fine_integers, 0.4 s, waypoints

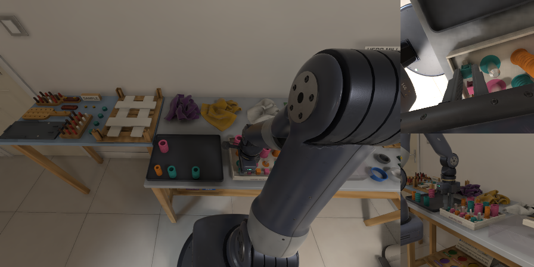R 342 -18 850, 0 0 -100, 100 -2 0, 18. Base. Head 0 50. Camera 17 153 1472, 64 0 -77, 0 -100 0
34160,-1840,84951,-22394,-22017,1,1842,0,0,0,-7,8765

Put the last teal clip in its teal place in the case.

34198,-1805,84922,-22402,-22027,1,1248,-3,-18,3,-5,8767
